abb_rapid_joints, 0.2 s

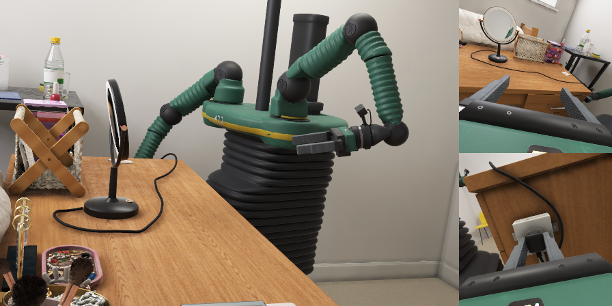R joints 68 122 36 60 14 74 28, 397 -159 600, 25 97 -2, 97 -25 -2, 35. L joints 92 47 -4 109 51 94 20, 237 462 922, 81 -54 -23, -54 -84 5, 110. Torso joints 563. Base. Camera 1232 1608 1155, -55 -82 -18, -84 54 10
T_ROB_R: MoveAbsJ [67.5,121.8,36.3,59.8,13.6,74.1,28.5], vmax, fine, tool0;
T_ROB_R: g_MoveTo 35.0;
T_ROB_L: MoveAbsJ [91.8,46.7,-3.7,109.5,51.1,94.0,20.1], vmax, fine, tool0;
T_ROB_L: g_MoveTo 110.0;
Set_torso [562.6];
Set_base [0.0,0.0,0.0];

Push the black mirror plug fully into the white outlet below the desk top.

T_ROB_R: MoveAbsJ [67.5,122.3,37.3,62.0,13.2,71.2,28.6], vmax, fine, tool0;
T_ROB_R: g_MoveTo 0.0;
T_ROB_L: MoveAbsJ [91.7,46.8,-3.7,109.2,51.2,94.0,20.3], vmax, fine, tool0;
